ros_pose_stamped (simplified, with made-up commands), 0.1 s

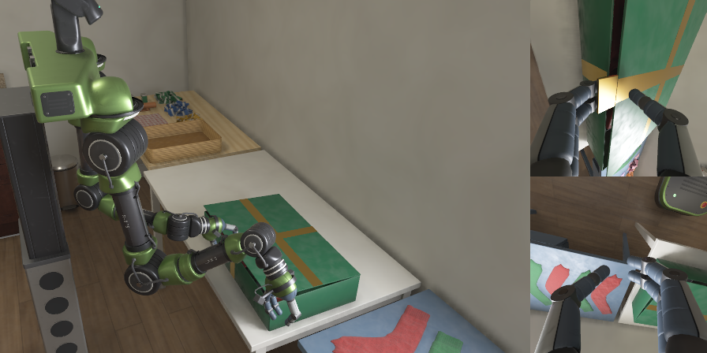R 409 -509 278, 10 -1 -99, -33 94 -4, 24, tips 0 -21 146, 12 20 147, -12 20 147. L 483 -11 159, 63 1 -77, 77 1 63, 28, tips 0 23 146, 12 -22 147, -12 -22 147. Base. Camera -89 -1278 1185, 43 77 -47, 89 -46 5
right_pose: {position: {x: 0.4089, y: -0.5085, z: 0.2778}, orientation: {x: -0.167, y: 0.985, z: -0.012, w: 0.050}}
right_gripper: {position: 0.0239}
right_thumb: {thumb_x: 0.0000, thumb_y: -0.0209, thumb_z: 0.1456}
right_index: {index_x: 0.0115, index_y: 0.0203, index_z: 0.1465}
right_middle: {middle_x: -0.0115, middle_y: 0.0199, middle_z: 0.1468}
left_pose: {position: {x: 0.4829, y: -0.0113, z: 0.1589}, orientation: {x: 0.661, y: 0.671, z: 0.240, w: 0.235}}
left_gripper: {position: 0.0280}
left_thumb: {thumb_x: 0.0000, thumb_y: 0.0231, thumb_z: 0.1456}
left_index: {index_x: 0.0115, index_y: -0.0221, index_z: 0.1467}
left_middle: {middle_x: -0.0115, middle_y: -0.0221, middle_z: 0.1465}
base: {forward: 0.0000, left: 0.0000, turn_left: 0.000}

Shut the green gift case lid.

right_pose: {position: {x: 0.4090, y: -0.5087, z: 0.2778}, orientation: {x: -0.167, y: 0.985, z: -0.012, w: 0.050}}
right_gripper: {position: 0.0237}
right_thumb: {thumb_x: 0.0000, thumb_y: -0.0213, thumb_z: 0.1455}
right_index: {index_x: 0.0115, index_y: 0.0206, index_z: 0.1467}
right_middle: {middle_x: -0.0115, middle_y: 0.0202, middle_z: 0.1468}
left_pose: {position: {x: 0.4818, y: -0.0120, z: 0.1526}, orientation: {x: 0.661, y: 0.673, z: 0.234, w: 0.234}}
left_gripper: {position: 0.0268}
left_thumb: {thumb_x: 0.0000, thumb_y: 0.0234, thumb_z: 0.1455}
left_index: {index_x: 0.0115, index_y: -0.0210, index_z: 0.1461}
left_middle: {middle_x: -0.0115, middle_y: -0.0200, middle_z: 0.1462}
base: {forward: 0.0001, left: 0.0000, turn_left: 0.000}
